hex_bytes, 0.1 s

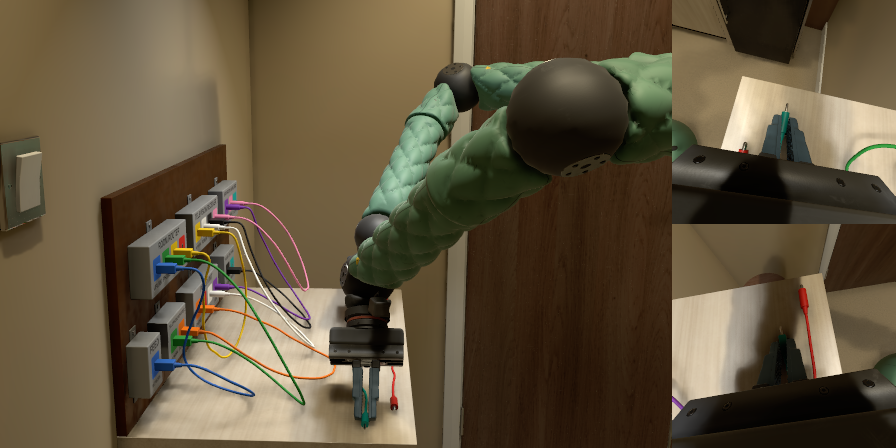R 76 484 1556, -2 80 60, 100 0 3, 9. L 41 484 1000, -4 80 -61, -100 0 7, 9. Base. Camera 1300, 0 20 98, 100 0 0

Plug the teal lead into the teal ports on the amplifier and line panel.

85A7FE776800800800FFF85D803776800800800FFF800800800
